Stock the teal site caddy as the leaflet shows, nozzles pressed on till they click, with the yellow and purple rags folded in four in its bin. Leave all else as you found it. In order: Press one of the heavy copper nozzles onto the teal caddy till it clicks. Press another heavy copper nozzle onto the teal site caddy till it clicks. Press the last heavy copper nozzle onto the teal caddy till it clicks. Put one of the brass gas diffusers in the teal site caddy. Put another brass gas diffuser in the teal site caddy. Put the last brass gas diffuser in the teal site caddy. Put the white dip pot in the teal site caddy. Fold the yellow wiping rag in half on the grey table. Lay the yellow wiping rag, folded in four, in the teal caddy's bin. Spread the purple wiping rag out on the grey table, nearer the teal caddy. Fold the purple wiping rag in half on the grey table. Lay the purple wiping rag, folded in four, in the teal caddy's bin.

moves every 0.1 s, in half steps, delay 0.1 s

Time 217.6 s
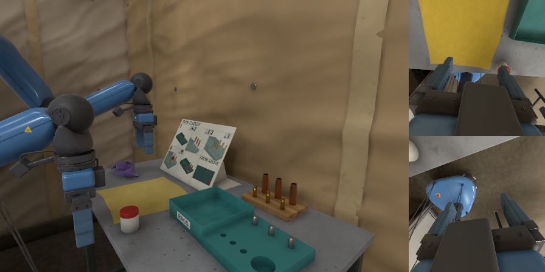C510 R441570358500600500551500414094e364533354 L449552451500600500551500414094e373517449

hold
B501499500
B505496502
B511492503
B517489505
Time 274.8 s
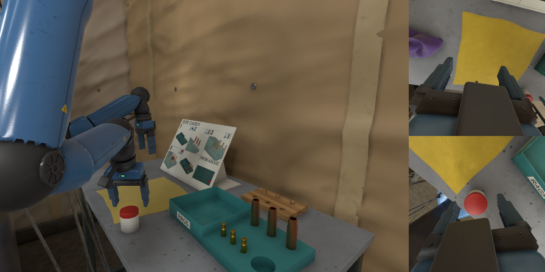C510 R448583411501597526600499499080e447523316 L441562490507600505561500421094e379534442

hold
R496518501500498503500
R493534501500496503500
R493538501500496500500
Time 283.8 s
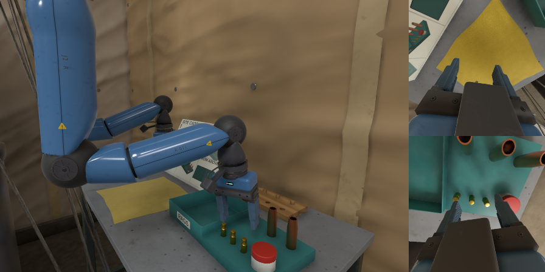C510 R523580383512599507587493450071e440534357 L466571473504600501457502410070e391534448

R483496524495466504500 L528510481500534503500
R482496522495466504500 L528508481500534503500
R483496521495466504500 L526510482500536500500
R483496521497466502500 L526510482500536500500
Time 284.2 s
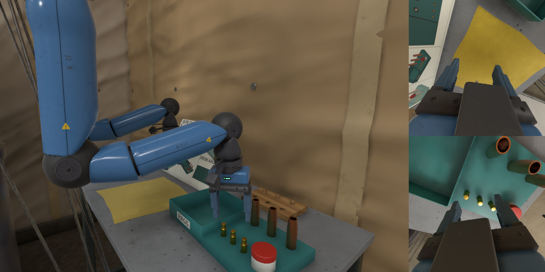C510 R520580388508599506597494475071e441534356 L472574469502600500434502425070e396533448

R483494521497466502500 L526508482500534503500
R483494521495466504500 L528508481501534502500
R484496522495466504500 L528510481501534502500
R484498522495466504500 L526510482500534503500
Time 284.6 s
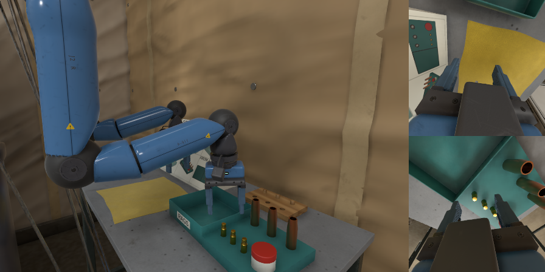C510 R516578393504600504600495502071e442534356 L479576465500600500417501445070e401532448

R483496521495466504500 L521506488500526500500
R483496521497466502500 L514504492500518500500
R483496521497466502500 L508502494500510500500
R482494519495468504500
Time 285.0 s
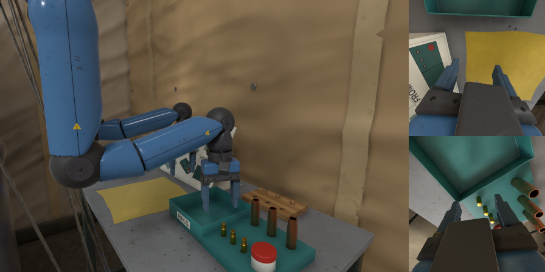C510 R512578397501600502596498528071e444534357 L482577463500600500409500458070e405531448

R487496515497476502500
R491498512498484501500
R495498507498490501500
hold
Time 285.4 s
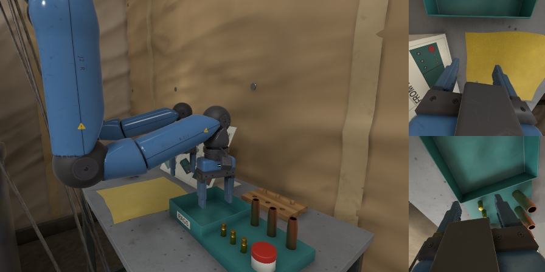C510 R510577400500600500591500541071e445534357 L482577463500600500409500458070e404531448

hold
hold
R500500500 B499502501
B496509505
B492519510
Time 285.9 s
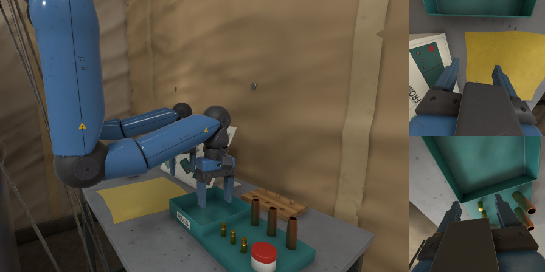C510 R509578401499600500591501542071e443534358 L481577463500600501409500458070e403531449

B489528515
B485535520
B483540523
B481543524
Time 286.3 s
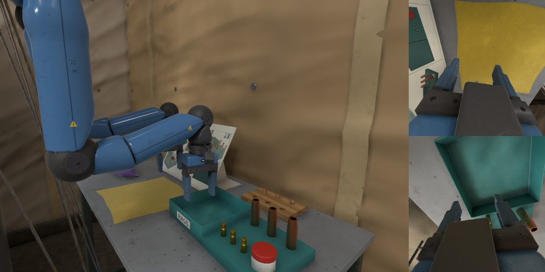C510 R494577416500600500588500547071e431534369 L462577476500600500412500452070e385531457

B481543524
B482542524
B484538522
B486532518
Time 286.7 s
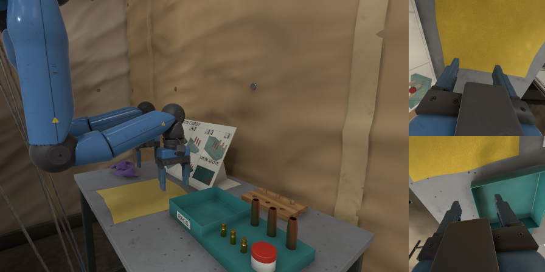C510 R472577434500600499584500554071e415534381 L435577491500600500416500446070e363531466

B489525514
B493516509
B498506504
hold
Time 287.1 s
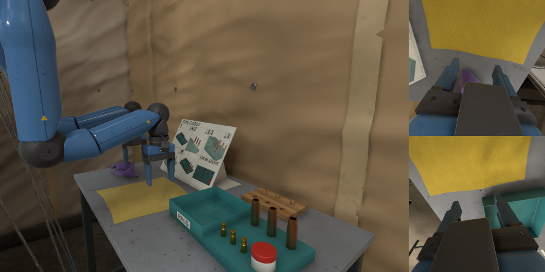C510 R465577438500600499583500556071e408534385 L427577495500600500417500444070e353531468

hold
hold
hold
hold
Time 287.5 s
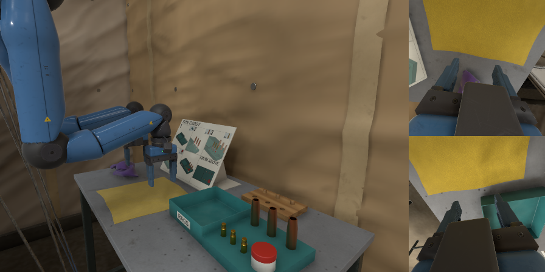C510 R466577438500600500583500556071e408534385 L428577495500600500417500444070e354531468

L496498501
hold
hold
hold
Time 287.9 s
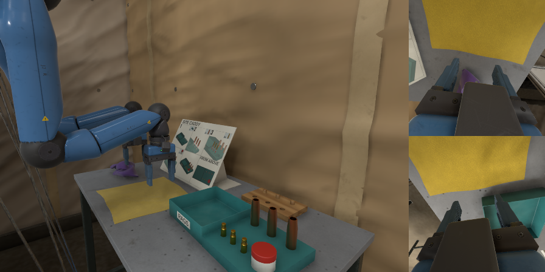C510 R466577438500600500583500556071e408534385 L427577495500600500417500444070e353531468

R496528501 L497528500
R490556503 L493558498
R487574503 L492574496500502500500
R487578503 L493576498
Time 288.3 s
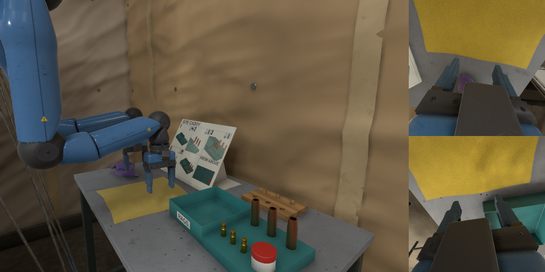C510 R464588439500600499583501556071e407534384 L427588495499600500417500444070e352532468

R491568502 L496566498
R496554501 L498552497499500498500
R498542501 L499542498
R500534500 L498536501
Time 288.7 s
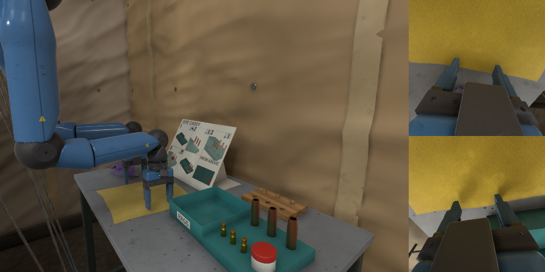C510 R463601439500600499583501556071e406534383 L426601494500600500417499445070e351532468

R500520500 L500520500
hold
hold
R499512498501502502500
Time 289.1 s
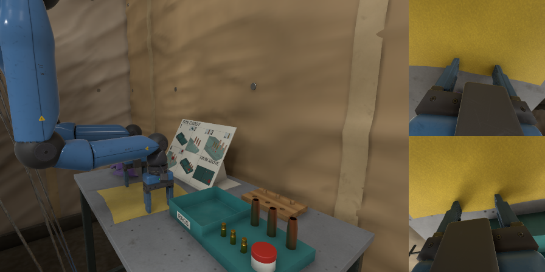C510 R463602439500600500583500556070e407534384 L426602494500600500417500445070e352531468

hold
hold
R499512498500500500497 L497514500500500500497
hold
R499512498500500500497 L497514500500500500497
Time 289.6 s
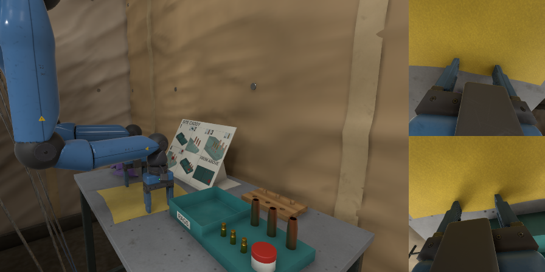C510 R463602439500600500583500556070e407534384 L426602494500600500417500445070e352531468

R499512498500500500497 L497514500500500500497
R499512498500500500497 L498514501500500500497
R500512500500500500497
R500512500500500500497 L500514500500500500497
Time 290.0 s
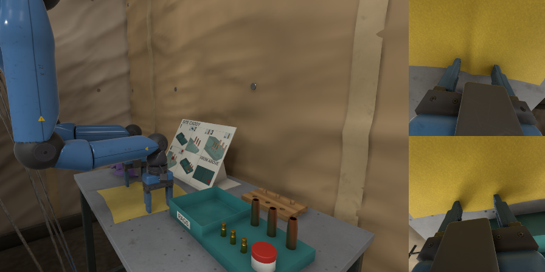C510 R463602439500600500583500556064e407534384 L426602494500600500417500445062e352531468

R500512500500500500497
R500512500501500502497 L500514500500500500497
R500512500501500502497
R502512499500500500497 L498514501498500501497
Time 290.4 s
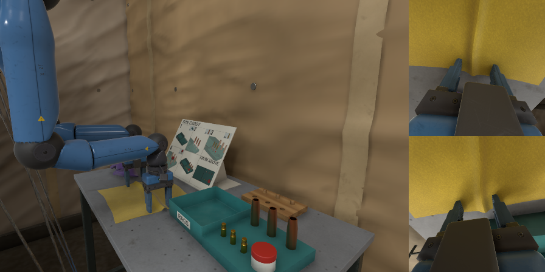C510 R463602439500600500583500556060e407534383 L426602494500600501417500445060e352531468

R502512499500500500497
R500512500500500500497 L498514501500500500497
R500512500500500500497
R500512500500500500497 L498514501498500501497
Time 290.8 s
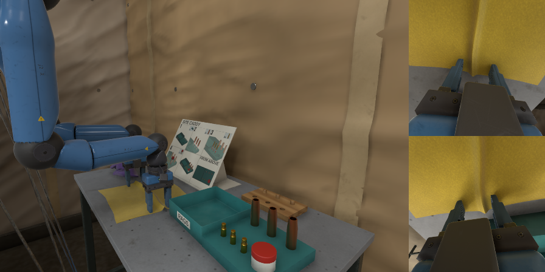C510 R463602439500600500583500556055e407534383 L426602494500600500417500445054e352531468

R503512500500500500497
R503512500500500500497 L500514500500500500497
R500512500500500500497
R500512500500500500497 L497514500498500501497
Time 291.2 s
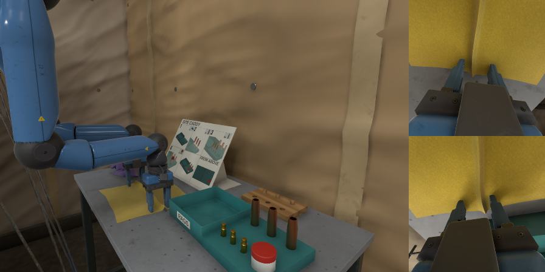C510 R463602439500600500583500556049e407534383 L426602494500600500417500445049e352531468

R500512500501500502497
R500512500501500502497 L500514500500500500497
R502512499500500500497
R502512499500500500497 L498514501498500501497
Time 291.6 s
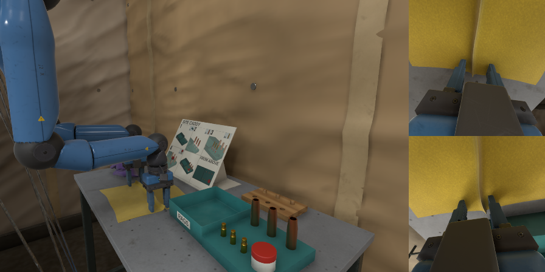C510 R463602439500600500583500556044e407534383 L426602494500600500417500445044e352531468

R500512500500500500497
R500512500500500500497 L498514501500500500497
R502512499500500500497
R503512500500500500497 L497514500498500501497
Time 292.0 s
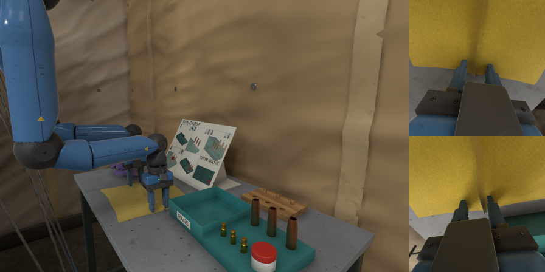C510 R463602439500600500583500556039e407534383 L426602494500600500417500445039e352532468

R501512502500500500497
R500512500500500500497 L500514500500500500497
R500512500500500500497
R502512499501500502497 L500514500498500501497
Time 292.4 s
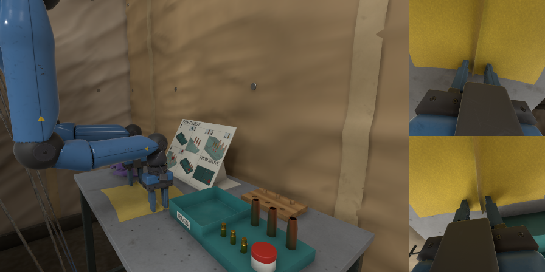C510 R463602439500600500583500556034e407534383 L426602494500600500417500445034e352532468

R503512500501500502497
R501512502500500500497 L498514501500500500497
R500512500500500500497
L498514501498500501497
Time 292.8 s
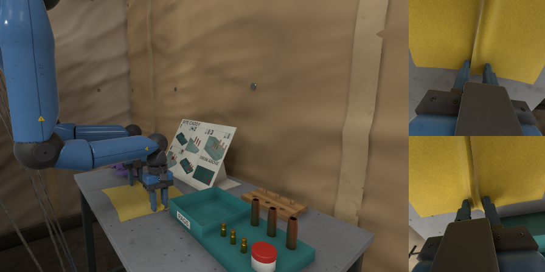C510 R463602439500600500583500556029e407534383 L426602494500600500417501445030e352532468

R502512499500500500497
L498514501500500500497
R500512500498500501497
L499514498498500501497
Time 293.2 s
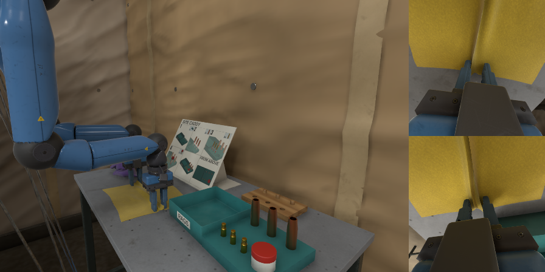C510 R463602439500600500583500556024e407534383 L426602494501600500417501445025e352532468

R502512499500500500497
L498514501500500500497
R500512500500500500497
L498514501498500501497
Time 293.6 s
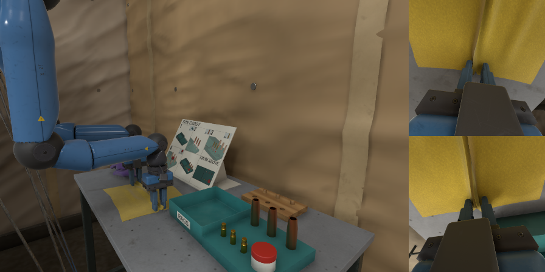C510 R463602439501600500583500555019e407534383 L426602494501600500417501445021e352532468

R502512499500500503497
L498514501500500500497
R500512500500500500497
L498514501500500503497
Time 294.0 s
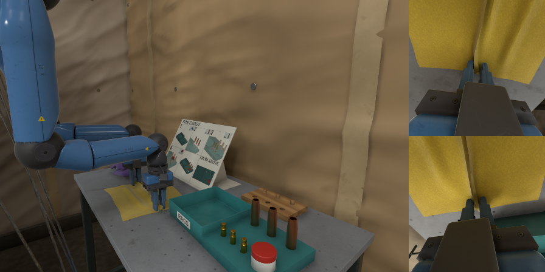C510 R463602439500600500583500555013e407534383 L426602494501600500417501445016e352532468

R500512500498500501497
L500514500500500500497
R502512499500500500497
L498514501498500501497
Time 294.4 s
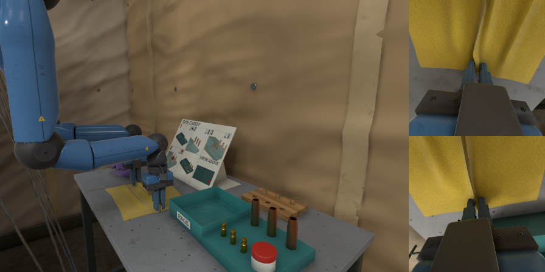C510 R463602439500600500583500555007e407534383 L426602494500600500417501445013e352532468

R502512499500500503497
L498514501500500500497
R502512499500500500500
L498514501498500501497
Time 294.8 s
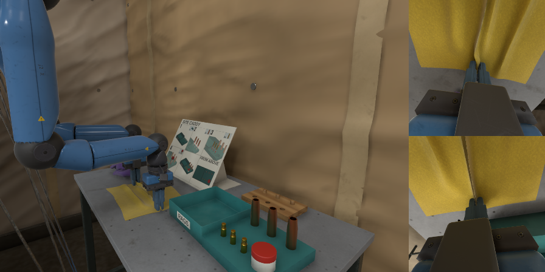C510 R463602439500600500583500555004e407534383 L426602494501600500417501445008e352532468

hold
R502512499498500501506
R502498499 L497500500
R501474502 L499474498
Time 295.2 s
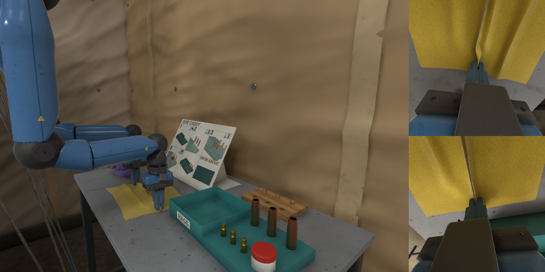C510 R462602439500600500583500555004e406534383 L426602494500600500417500445003e351532468

R505442503 L505442503
R509420505 L511420507
R518416514 L520416512
R530420522 L532420521
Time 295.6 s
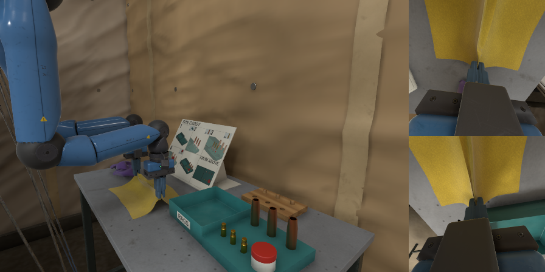C510 R465586441500600500583500555004e408534385 L428586496500600500417500445003e353531469

R542424528 L541424526
R546428530 L545428528
R538436526502500499500 L538436526
R528448519505500496500 L529450521
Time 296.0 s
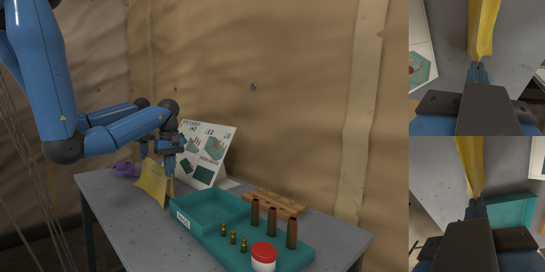C510 R475569447501600501583499555004e417534394 L438569502500600499417500445003e364527473

R516468510503500495500 L517468512
R505486503 L505484503
hold
hold
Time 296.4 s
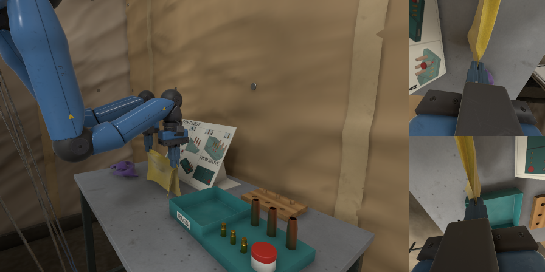C510 R476566448503600502583497555004e419533395 L439566503500600499417500445003e367526475

L500502500
hold
R500500500
R493508495503500498500 L493508495503500498500
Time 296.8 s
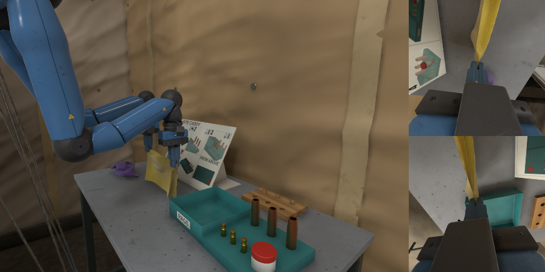C510 R476566448503600502583497555004e419533395 L440566503500600499417500445003e367526475

R483524488507500492500 L483524488508500491500
R470540481507500487500 L468540479510500484500
R459550474510500484500 L458550472512500480500
R453552469512500483500 L453554469514500482500
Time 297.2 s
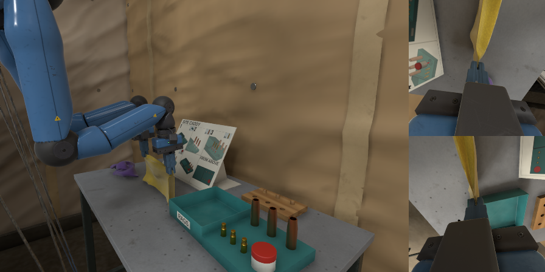C510 R470574444511599508583487555004e408534385 L434574499510599507417512445003e354531469

R451552467510500484500 L451552467510500484500
R453552469507500487500 L453552469509500485500
R455550469509500488500 L454552470509500485500
R455548469510500487500 L457550470510500487500
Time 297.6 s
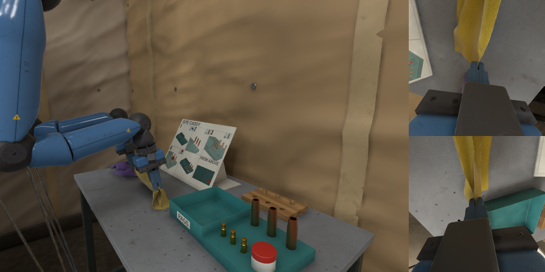C510 R460586437521597514580474554004e394531369 L423586492522597514420526446003e334534461

R457546470510500487500 L457546470510500487500
R457544470510500487500 L457542470507500487500
R457540470509500488500 L455542472507500487500
R461534472507500489500 L461536472507500489500
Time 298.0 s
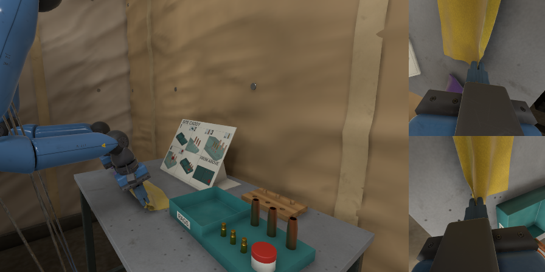C510 R450595431531593521577463551004e388525354 L413595486531593521423537448003e317533458

R467526477505500491500 L467528477507500492500
R478518484503500495500 L479518486503500495500
R491508495 L489508493
hold
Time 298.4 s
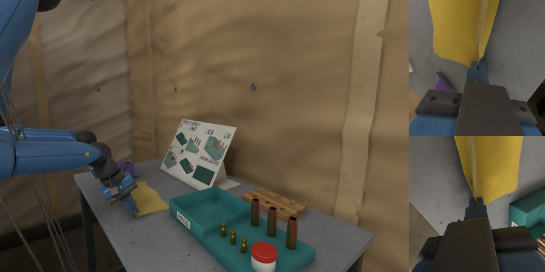C510 R445599427535591524576458550004e389522346 L408599482535591523425542450003e310532457

hold
hold
R500500500500500500523 L500500500502500499523
hold
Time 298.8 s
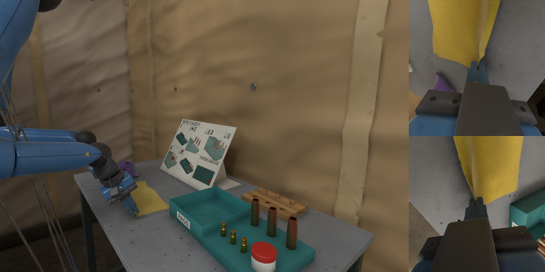C510 R445599428535591524576458550004e389522347 L408600482535590524425543450003e310532457

hold
hold
hold
hold
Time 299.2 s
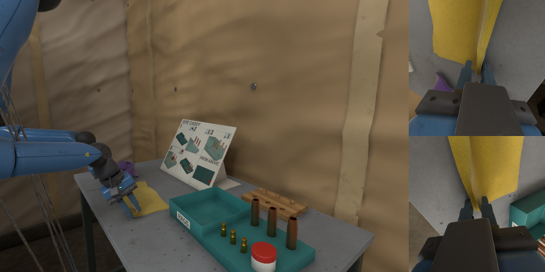C510 R445599428535591524576458550027e389522347 L408600482535590524425543450026e310531457

hold
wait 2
R488478491 L489476493
R478454484500500500540 L477454490498498501518
R475448491501508502540 L467446506495492504500
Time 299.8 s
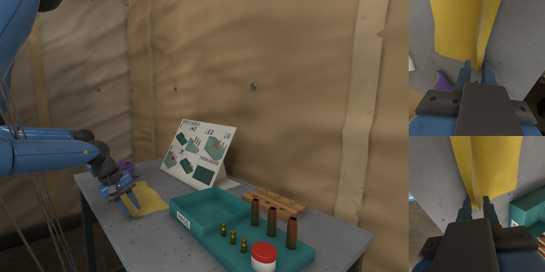C510 R443595426535591523576458550027e389520342 L406595481535591524425542449026e307531457

R477456500501518504540 L463452531492484506500
R487472513501526507540 L469468557489478509500
R496488524503532510540 L474482577486472511500
R499494531501534512533 L475486585484470512500
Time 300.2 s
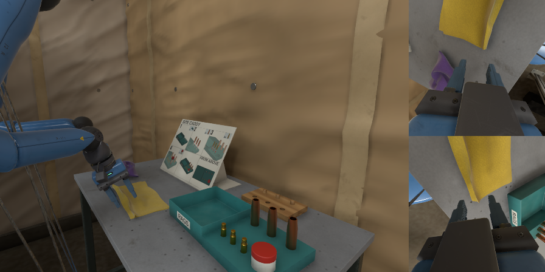C510 R439588428534592519586461534061e397521342 L398587492526594521432533435044e309531452

R499494528501532512500 L475486585484470512500
R498492527503532510500 L473486585486470511500
R495492527500534510500 L471486583486470511500
R495492527500532510500 L472486581484470512500
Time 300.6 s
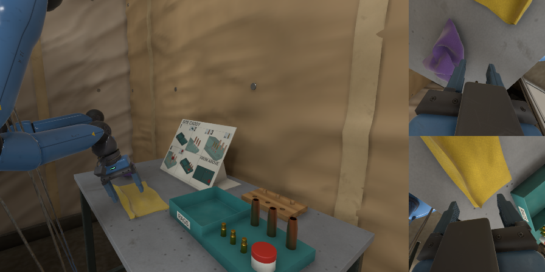C510 R439586435530595511595469508080e401526351 L392583513513598512449517416044e322533453

R498494527503532510500 L473486582484470512500
R498494527503534510500 L476486583487470513500
R497494528501534512500 L478486578487472513500
R497492528501532512500 L481488563487476510500
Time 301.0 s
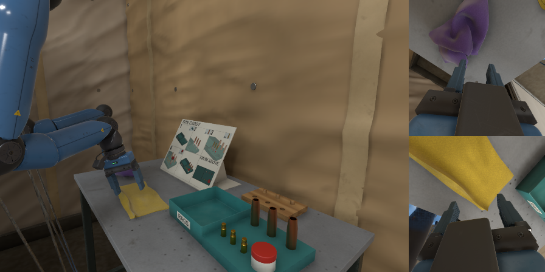C510 R438585440525597506596476485080e403530360 L387581528503600504465505406044e335534465

R497492528500532510500 L486492544492484506500
R495492527502532509500 L492496522498492504500
R495492527503532510500
R497494525503532510500
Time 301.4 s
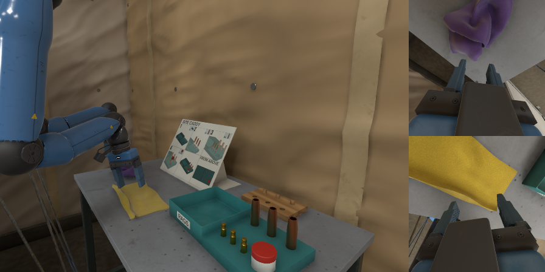C510 R437583447518598502591484462080e405532369 L385580534500600500472500404044e339533470

R498492527503532510500
R495492529501532512500
R495492529500534510500
R497492528502534509500
